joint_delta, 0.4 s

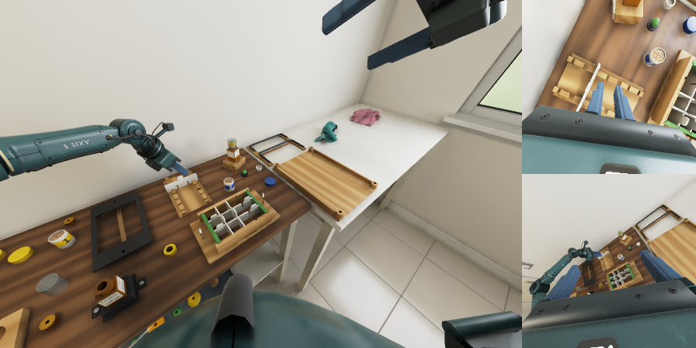R joints 93 57 -33 123 -87 89 60, 402 -177 479, 69 50 -52, 32 -86 -40, 110. L joints 95 42 -108 76 -74 52 -17, 613 216 105, 30 -32 -90, -72 -70 1, 19. Torso joints 364. Base. Camera 113 -9 500, 75 -8 -66, -11 -99 0

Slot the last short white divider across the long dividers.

L436459565319593581207500
